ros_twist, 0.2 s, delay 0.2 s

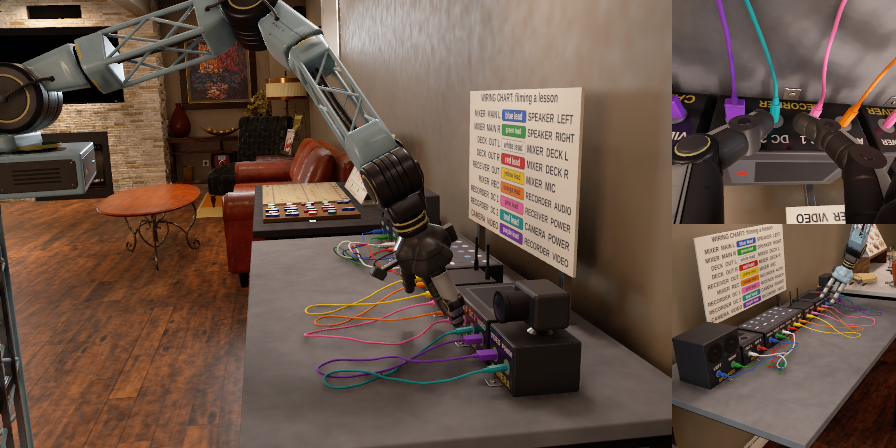R 795 -422 79, 42 4 -91, 7 99 8, 18, tips 0 -22 176, 30 125 157, 0 19 178, -30 123 159. Camera 285 -1398 469, 29 94 -20, 95 -30 -3

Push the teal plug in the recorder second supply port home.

twist: {linear: {x: 0.005, y: -0.001, z: -0.046}, angular: {x: 0.00, y: 0.00, z: 0.00}}
gripper: {position: 0.018}
thumb: {thumb_x: 0.000, thumb_y: 0.000, thumb_z: 0.000}
index: {index_x: 0.000, index_y: 0.000, index_z: 0.000}
middle: {middle_x: 0.000, middle_y: 0.000, middle_z: 0.000}
ring: {ring_x: 0.000, ring_y: 0.002, ring_z: -0.006}
